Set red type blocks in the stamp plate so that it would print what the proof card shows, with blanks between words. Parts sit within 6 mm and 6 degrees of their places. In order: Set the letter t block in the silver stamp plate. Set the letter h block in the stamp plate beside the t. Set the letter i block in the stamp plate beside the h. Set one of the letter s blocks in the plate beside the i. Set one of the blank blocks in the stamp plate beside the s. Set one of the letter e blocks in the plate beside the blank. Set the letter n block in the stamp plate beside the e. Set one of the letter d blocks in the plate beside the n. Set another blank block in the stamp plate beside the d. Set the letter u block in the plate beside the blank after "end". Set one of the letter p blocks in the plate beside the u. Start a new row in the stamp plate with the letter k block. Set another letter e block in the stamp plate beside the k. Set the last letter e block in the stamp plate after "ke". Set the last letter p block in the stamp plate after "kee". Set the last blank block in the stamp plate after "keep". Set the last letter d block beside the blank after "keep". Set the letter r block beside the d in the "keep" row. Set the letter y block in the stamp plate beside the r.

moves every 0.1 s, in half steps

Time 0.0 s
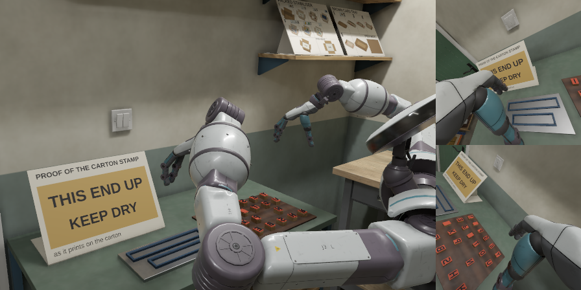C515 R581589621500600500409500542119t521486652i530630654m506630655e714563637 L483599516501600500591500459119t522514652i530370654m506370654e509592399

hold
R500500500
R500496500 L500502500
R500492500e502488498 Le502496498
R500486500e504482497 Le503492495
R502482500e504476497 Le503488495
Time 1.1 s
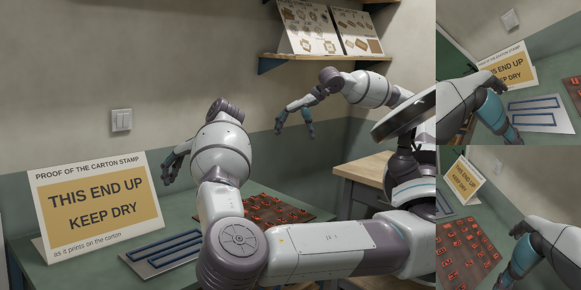C515 R582580620500600500409500542119t521486652i530630654m506630655e715553635 L483599516501600500591500459119t522514652i530370654m506370654e511588397

R500462500e505454493 L500502500e508480490
R500462500e505454493 Le508480490
R500458500e505452493 Le508478490
R500456500e505450493 Le507480493
R500454498e505448493 Le507480493
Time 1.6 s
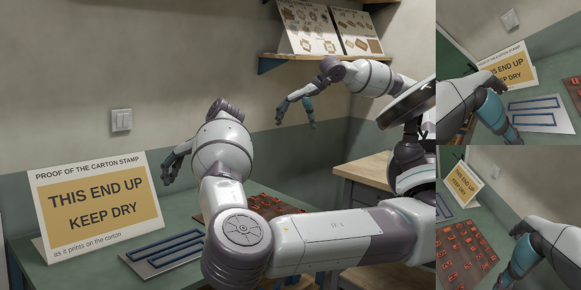C515 R582569620500600500409500542119t521486652i530630654m506630655e716541633 L483599516501600500591500459119t522514652i530370654m506370654e513582395

R500452498e505448493 Le507478493
R500454500e505450493 Le509476492
R500458502e505452495 Le509476492
R500456502500500502500e505448493 Le509474492
R500454500e505446493 Le509472492
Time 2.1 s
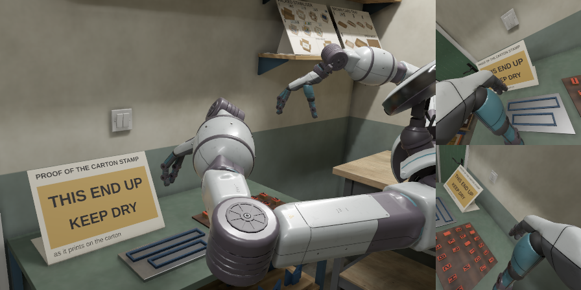C515 R582558620500600500409500542119t521486652i530630654m506630655e717528631 L483599516501600500591499459119t522514652i530370654m506370654e514577393

R500454500e503446493 Le509472492
R500454500e503446493 Le509472492
R500454500e503446493 Le509472492
R500456500e503446493 Le511470492
R502456500e503444493 Le511470494
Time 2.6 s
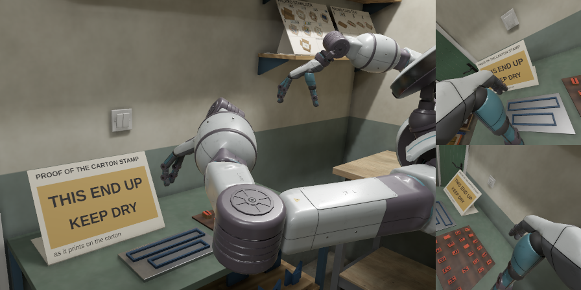C515 R582547620500600500409499542119t521486652i530630654m506630655e718514630 L483599516501600500591499459119t522514652i530370654m506370654e517569391

R502454500e505440493 Le511466494
R500454498e505438493 Le513464493
R500458498e505438493 Le513462493
R500462500e505440493 Le513462495
R500466502e505444493 Le513464495
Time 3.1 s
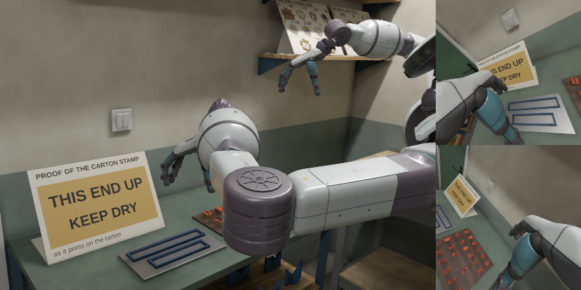C515 R582536620500600500409500542119t521486652i530630654m506630655e719499628 L483600516501600500591499459119t522514652i530370654m506370654e520560390

R500468502e505448493 L500500500e512468498
R500472500e503456493 L500498500e512474498
R500476500e503462493 L500498500e510476498
R500480500e501468494 Le508480498
R500482500e501472496 L500496500e508482498
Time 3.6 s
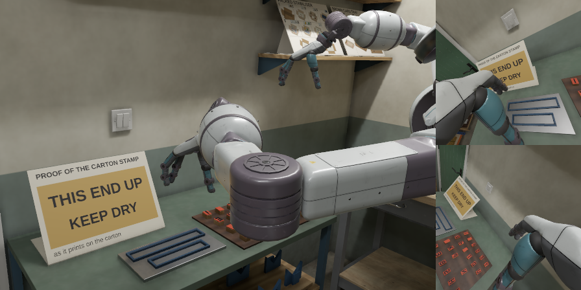C515 R582530620500600500409500542119t521486652i530630654m506630655e720488626 L483600516501600500591499459119t522514652i530370654m506370654e522554389

R500488500500500500500e499478496 L500496500e506488499
R498492500e500484498 Le504490499
Re498492498
R498498500500500500500
hold
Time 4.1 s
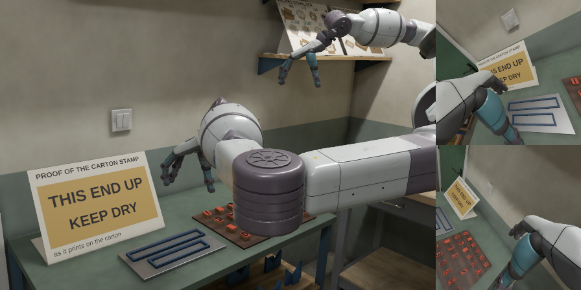C515 R581529620500600500409500542119t521486652i530630654m506630655e719484625 L483599516501600500591499459119t522514652i530370654m506370654e523552389

hold
hold
B501501497
B506506486
B514513470
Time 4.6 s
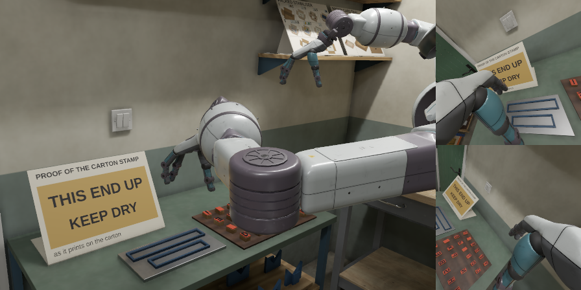C515 R584529622500600500410500544119t521486652i530630654m506630655e720484624 L483599519500600500590500457119t522514652i530370654m506370654e522552390

B523519452
B530524439
B535528430
B537530426
B536529426
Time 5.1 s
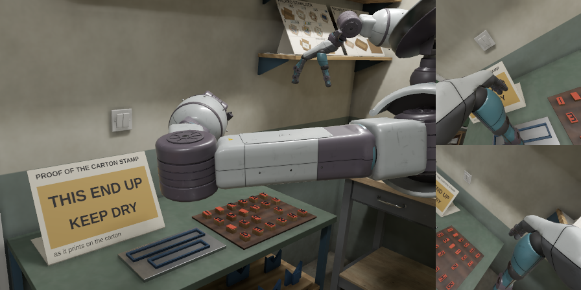C515 R597529633500600500422500563119t521486652i530630654m506630655e732484607 L476599555501600500578499438119t522514652i530370654m506370654e489552419

B533527432
B528523442
B521518455
B513511472
hold
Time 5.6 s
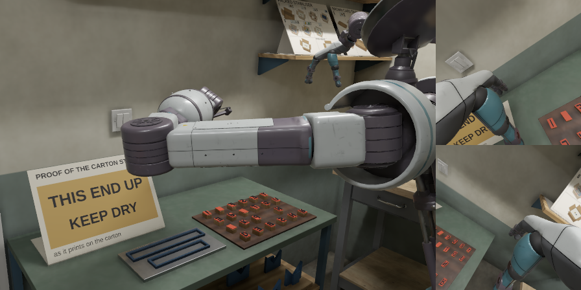C515 R609529639500600500433500574119t521486652i530630654m506630655e739484589 L478600582501600500567499426119t522514652i530370654m506370654e466552449

hold
hold
hold
hold
hold
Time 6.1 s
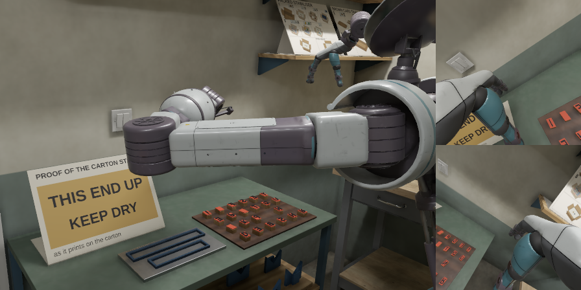C515 R610529639500600500433500574119t521486652i530630654m506630655e739484589 L479599582500600500567500426119t522514652i530370654m506370654e466552449

hold
Li498500500m500512500
Li496500500m500542491
Li493500499m501567464
Li494500499m502560445
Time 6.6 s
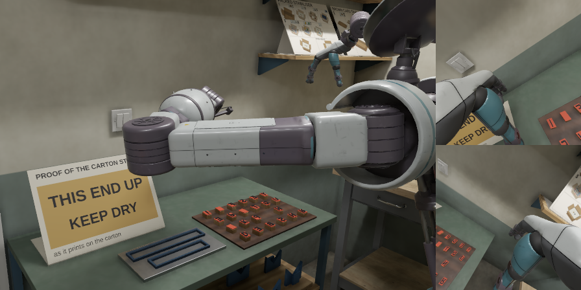C515 R610529639500600500433500574119t521486652i530630654m506630655e739484589 L478599582500600500567500426094t522514652i525371653m508427633e466552449

Lm501533454
Lm501509473
Lm501502489
hold
hold
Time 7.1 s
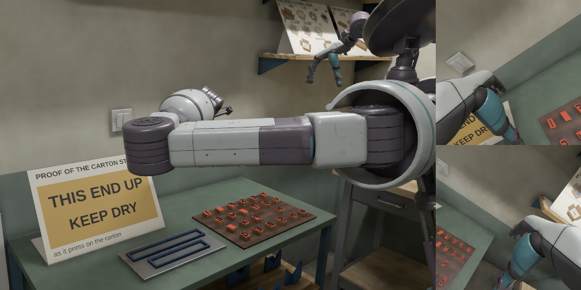C515 R610529639500600500433500574119t521486652i530630654m506630655e739484589 L478599582501600500567500426085t522514652i522371653m508446593e466552449

hold
hold
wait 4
L511506506500498500500t500497501i499510502
L527516511t500494501i499513502
L549532521500496500500t500491501i500515501
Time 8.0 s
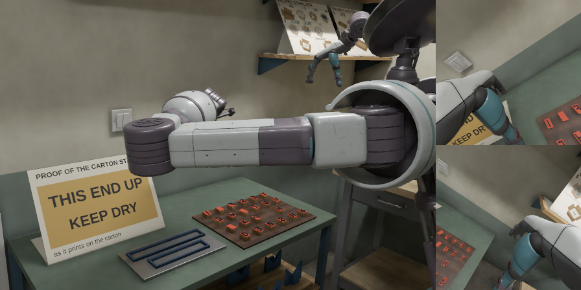C515 R610529639500600500433500574119t521486652i530630654m506630655e739484589 L482601583501600500568500427075t522509653i521381654m508446593e466553451

L567544528t500490500i500512500
L589558538500496500500t500490500i500511500e511530567
L604568543500496500500t500489500i500511500e518536580
L611574546t500489500i500511500e523542589
L611576548500496502500t500489500i500511500e530548592
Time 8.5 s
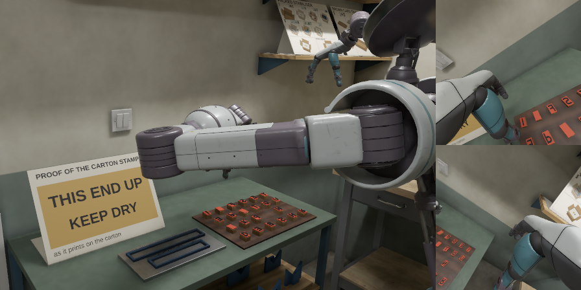C515 R610529639500600500433500574119t521486652i530630654m506630655e739484589 L505616593501600500570500429050t522493653i522399654m508446593e469561468

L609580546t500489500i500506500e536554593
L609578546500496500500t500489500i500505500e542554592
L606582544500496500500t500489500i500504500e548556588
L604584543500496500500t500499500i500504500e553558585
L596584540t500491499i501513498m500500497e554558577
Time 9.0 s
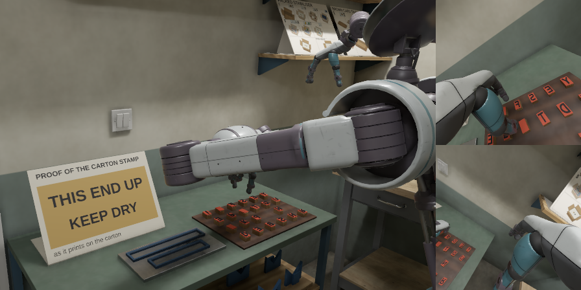C515 R610529639500600500433500574119t521486652i530630654m506630655e739484589 L532637604501600500573499432034t522481653i522407654m508446593e480574490

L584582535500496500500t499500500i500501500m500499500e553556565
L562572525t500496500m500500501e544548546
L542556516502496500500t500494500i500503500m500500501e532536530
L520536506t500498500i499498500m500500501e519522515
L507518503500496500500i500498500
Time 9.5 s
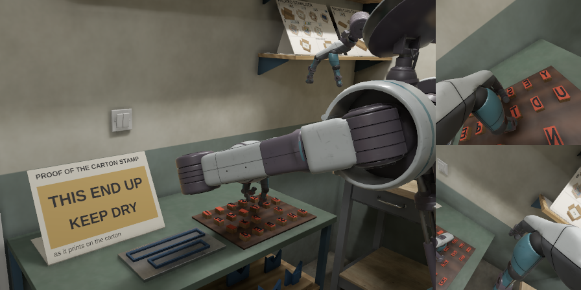C515 R610529639500600500433500574119t521486652i530630654m506630655e739484589 L544651609500600500575500434025t521474653i522411654m508446593e490585501

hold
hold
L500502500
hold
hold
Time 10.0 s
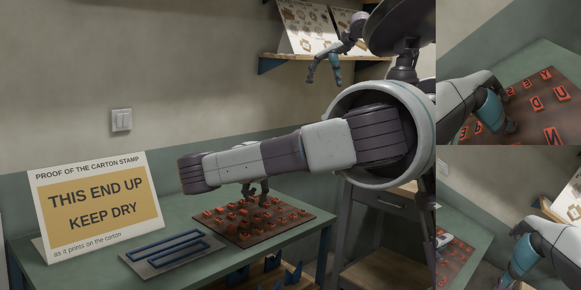C515 R610529639500600500433500574119t521486652i530630654m506630655e739484589 L544652609500600499575499434028t521475653i522408654m508446593e490586502

hold
hold
hold
L506494489500504500500
L513490475500506500500
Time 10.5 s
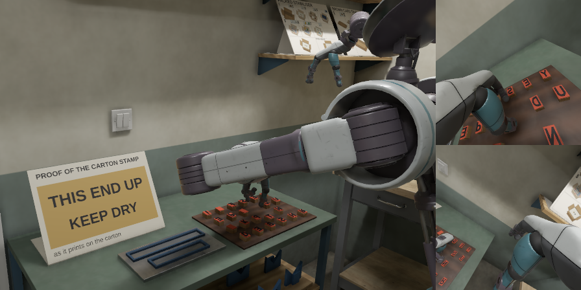C515 R610529639500600500433500574119t521486652i530630654m506630655e739484589 L544651607500600499574499433028t521475653i522408654m508446593e490585501

L523484461502508500500
L527486452500508500500e486496478
L531488449500508500500e486494480
L531496449500508500500
L528512454498510500500
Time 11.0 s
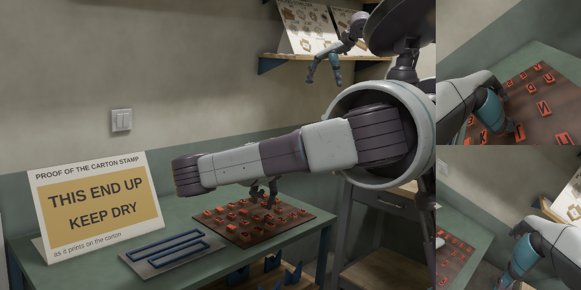C515 R610529639500600500433500574119t521486652i530630654m506630655e739484589 L551649596500600501570500428028t521475653i522408654m508446593e487585496

L521524461498510500500
L514524479498508500500
L506516491500508500500
L500506500
hold
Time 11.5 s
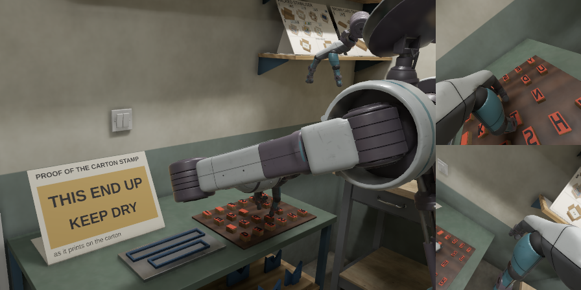C515 R610529639500600500433500574119t521486652i530630654m506630655e739484589 L554653592500600500565500424028t521476653i522408654m508446593e486587492

hold
hold
L503498493
L508498488e495494497
L509498484
L509500484500502500500
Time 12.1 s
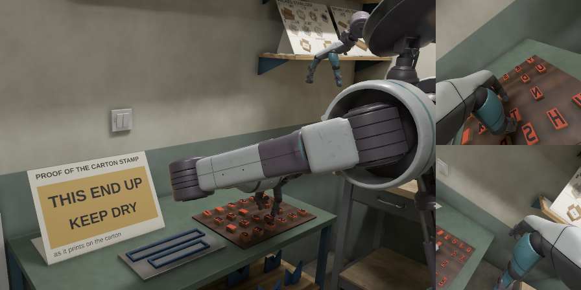C515 R610529639500600500433500574119t521486652i530630654m506630655e739484589 L555652589500600500565500424028t521476653i522408654m508446593e486587492

L508506486
L505508493
hold
hold
L500500500
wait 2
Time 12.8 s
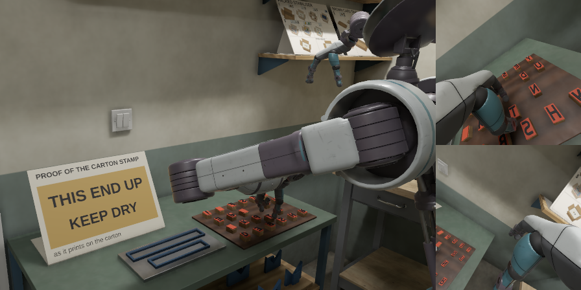C515 R610529639500600500433500574119t521486652i530630654m506630655e739484589 L556653588500600500564500423028t521476653i522408654m508446593e486588491

L502506500
L504514501500498500500
L504524501
L502528502500498500500
L500528500
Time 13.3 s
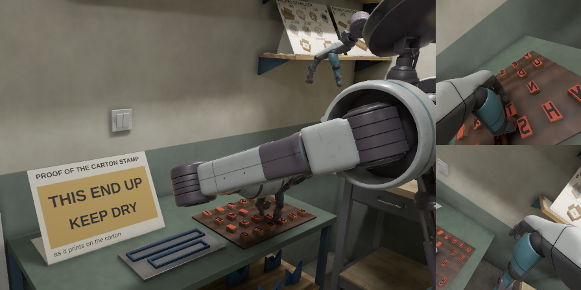C515 R610529639500600500433500574119t521486652i530630654m506630655e739484589 L556658588500600500565500424028t521476653i522408654m508446593e487590491

L500522500
L500514498
hold
Lt500501501
Lt501498500i500502500m500500499
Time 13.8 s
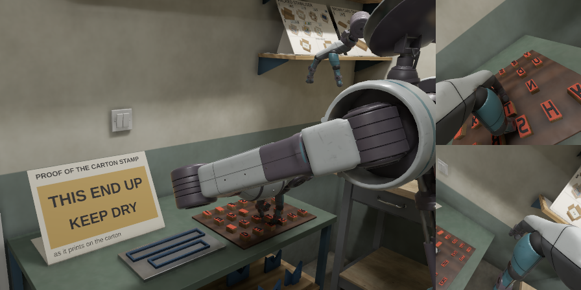C515 R610529639500600500433500574119t521486652i530630654m506630655e739484589 L557659588500600500565500424028t521475653i522407654m508446593e488591491

Lt500495500i500505500m500500496
L500506500t501491499i501509499e499496504
L500496500t501490499i501510499m500500496
L498492500t501489499i501510499m500500496
L498490500t501491498i501506499m500500496
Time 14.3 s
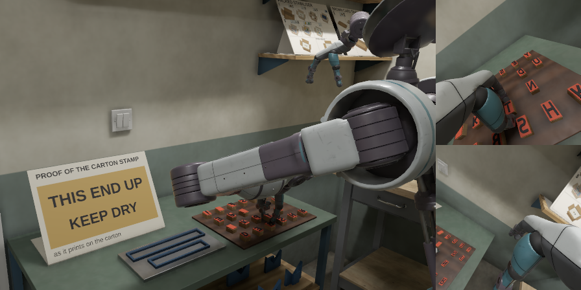C515 R610529639500600500433500574119t521486652i530630654m506630655e739484589 L556658588500600500565500424016t522467652i523415654m509446587e487591491

Lt500493499i501506499m500500496
Li501507499m500500496
Lt500494499m500500496
Lt501493499i501508499m500500496
Lt501492499m500500497
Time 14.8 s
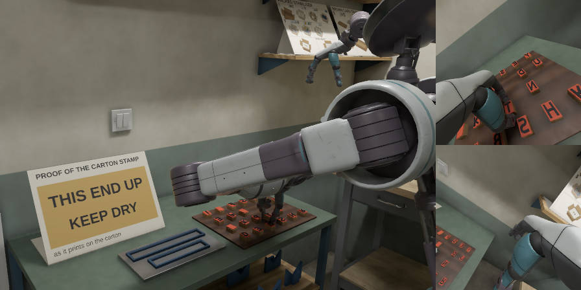C515 R610529639500600500433500574119t521486652i530630654m506630655e739484589 L557658588500600500565500424015t522466653i523416654m509445581e487590491

Lt501494499i501506499
L500502500t500498500i500502500m500500501
Lt500501500i500499500m500500502
L500502500
Lt500501499i500499499
L500500500t500501500i500499500
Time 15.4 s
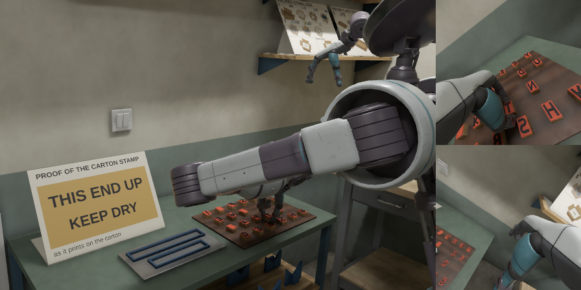C515 R610529639500600500433500574119t521486652i530630654m506630655e739484589 L556658588500600500565500424017t522468653i523415654m509445582e487590491

L500498500t500503500i499497500
L500490500t500507500i499494500m500500503
L500482500t500507500i499495500m500500507
L500474500m500500508
L500472500m500500507
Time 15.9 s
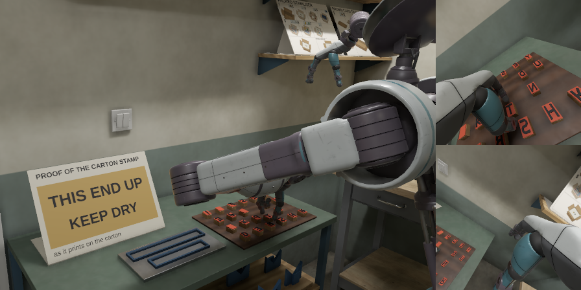C515 R610529639500600500433500574119t521486652i530630654m506630655e739484589 L557655588500600500565500424027t521475653i522409654m509446588e487589491

L500476500e495484505
L500486500m500500503
L500494500i500499501
hold
hold
hold
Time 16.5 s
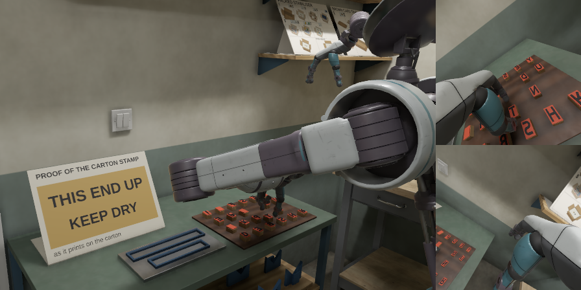C515 R610529639500600500433500574119t521486652i530630654m506630655e739484589 L556651588500600500565500424029t521476653i522407655m509446593e486587492

L496516501t500499501i500503500
L494530503t500496501i501507500
L494534501
L496524501t500495500i501507500
Lt500495500i500507500
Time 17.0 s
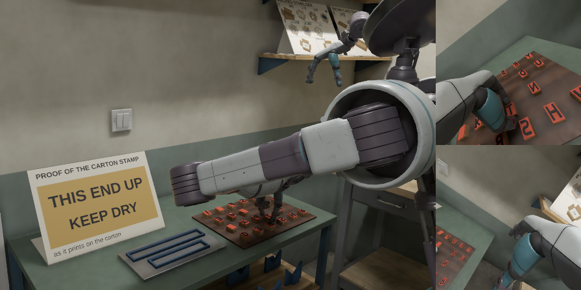C515 R610529639500600500433500574119t521486652i530630654m506630655e739484589 L555657588500600500565500424020t521471654i523415655m509446593e487590491

L500504500t500495500i500506500
Lt500495500i501507500
Lt500497499i501504499
Lt500493498i501508498m500500498
L500492500t501489497i502511496m500501496
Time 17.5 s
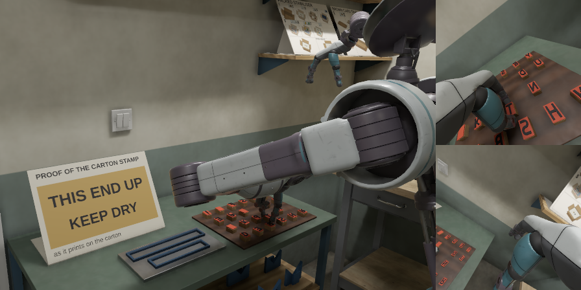C515 R610529639500600500433500574119t521486652i530630654m506630655e739484589 L555657588500600500565500424016t521469653i523419655m509446592e487590491

L498478498i501511497e492484502
L484460493t501488497i501512497m500500496e482472493
L466444482m500500496e471462475
L439440467t501488498m500500496e457456445
L411440452m500500496e447448417
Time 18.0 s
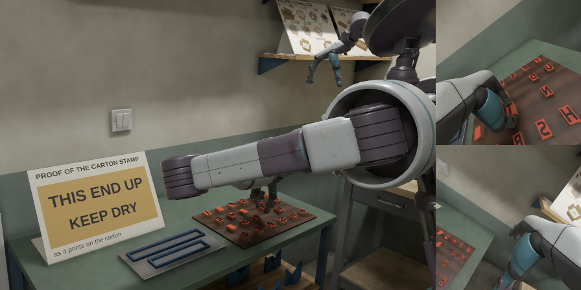C515 R610529639500600500433500574119t521486652i530630654m506630655e739484589 L547646584500600500565501424015t521469653i523419655m509446585e481583486

L390454440498498498500e444448391
L380466436m500500496e450450377
L378480436500498500500e459454372
L380488436500498500500m500500497e467458372
L380496436m500499498e477462372
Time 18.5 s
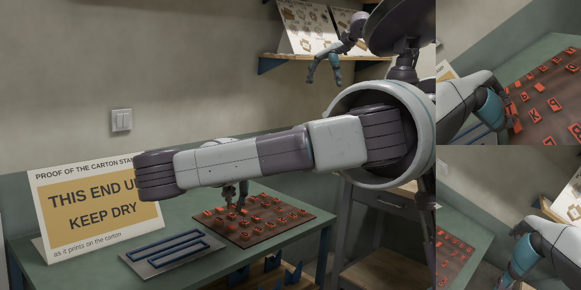C515 R610529639500600500433500574119t521486652i530630654m506630655e739484589 L517639568500600500566500425015t521469653i523419655m509446581e470571456

L378504438e486466376
L380514440500498500500e494470383
L389526440m500499499e500478396
L407532451e504486418
L432536464500498500500e505496444
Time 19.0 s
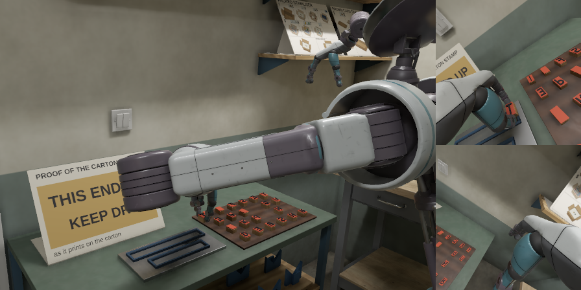C515 R610529639500600500433500574119t521486652i530630654m506630655e739484589 L490644554500600500567500426016t521469653i523419655m509444579e468565429

L460530481
L482522491
L496510499
hold
hold
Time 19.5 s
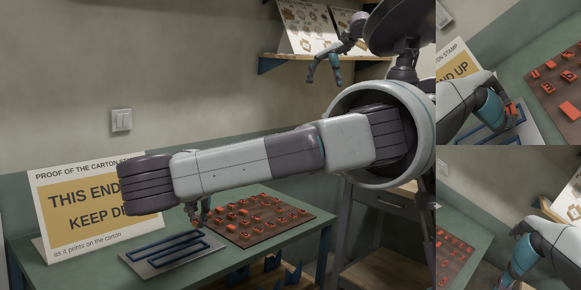C515 R610529639500600500433500574119t521486652i530630654m506630655e739484589 L487648552500600500567500426016t521469653i523419655m509444579e469565425

hold
hold
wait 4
L498512500500498500500
L498522498500496500500
L498532498500496500500
